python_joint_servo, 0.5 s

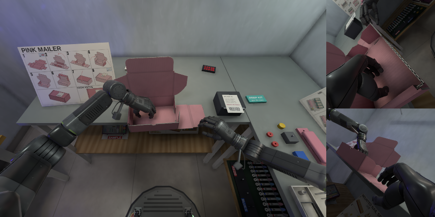R joints 24 61 -68 93 31 38 21, 417 -194 791, 48 63 -61, 41 45 79, 37, tips 15 21 124, 21 72 125, 4 73 125, -13 73 122, -27 75 109. L joints 45 29 -48 87 70 -72 -55, 487 92 801, 15 5 -99, 0 100 5, 38, tips 15 -21 124, 21 -76 126, 4 -72 125, -12 -72 121, -27 -75 109. Torso joints 294. Base. Head 0 50. Camera 87 -2 1377, 61 0 -79, 0 -100 0
right.servo_j([0.426, 1.073, -1.187, 1.619, 0.536, 0.659, 0.372])
right.gripper.move(0.037)
right.move_thumb(0.015, 0.021, 0.124)
right.move_index(0.021, 0.072, 0.125)
right.move_middle(0.004, 0.073, 0.125)
right.move_ring(-0.013, 0.073, 0.122)
right.move_little(-0.027, 0.075, 0.109)
left.servo_j([0.782, 0.498, -0.833, 1.522, 1.228, -1.256, -0.966])
left.gripper.move(0.038)
left.move_thumb(0.015, -0.021, 0.124)
left.move_index(0.021, -0.076, 0.126)
left.move_middle(0.004, -0.072, 0.125)
left.move_ring(-0.012, -0.072, 0.121)
left.move_little(-0.027, -0.075, 0.109)
torso.move(0.294)
base.move(0.000, 0.000, 0.000)
head.move(-0.002, 0.871)

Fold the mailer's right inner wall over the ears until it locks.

right.servo_j([0.434, 1.065, -1.187, 1.616, 0.534, 0.650, 0.376])
left.servo_j([0.778, 0.497, -0.847, 1.514, 1.218, -1.264, -0.971])
left.gripper.move(0.036)
left.move_index(0.023, -0.072, 0.126)
left.move_ring(-0.012, -0.073, 0.121)
left.move_little(-0.027, -0.074, 0.109)
head.move(-0.005, 0.870)
